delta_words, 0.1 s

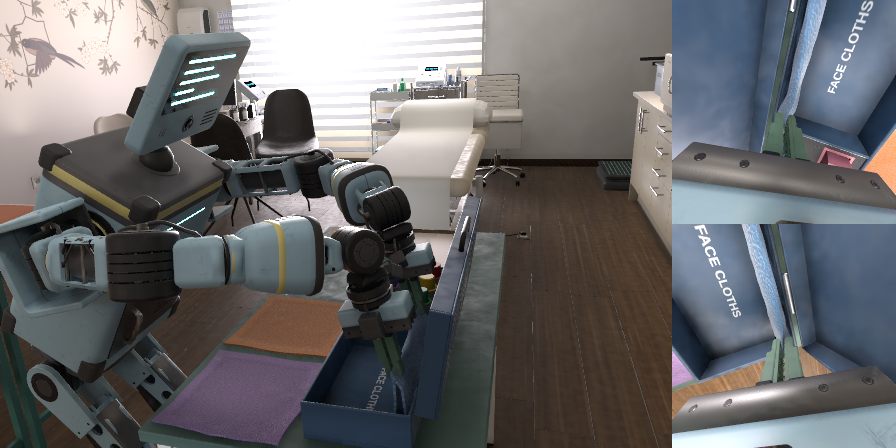R 60 523 810, 24 97 -8, 92 -26 -29, 4. L 125 523 1013, 25 97 -7, -92 26 29, 4. Base. Camera 654, -2 32 95, 100 7 0

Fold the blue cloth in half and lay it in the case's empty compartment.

R left 8 down 8 away 2 tipaway 0 close 3 L left 7 down 8 away 3 close 3 B500500500
